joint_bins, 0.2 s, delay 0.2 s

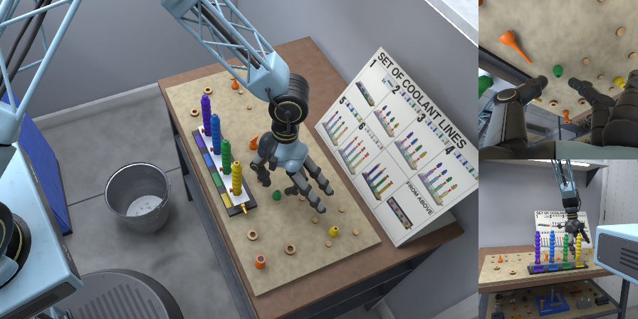R joints -32 56 -48 109 48 44 18, 661 -71 73, -9 -12 -99, 50 -86 6, 39, tips 0 -32 176, 30 124 157, 0 30 178, -30 125 157. Torso joints 581. Base. Camera 297 -450 957, 30 47 -83, 84 -54 0

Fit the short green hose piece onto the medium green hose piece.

135 124 136 131 130 121 125 64 128 128 128 128 128 128 128 128 128 128 128 128 129 128 128 128
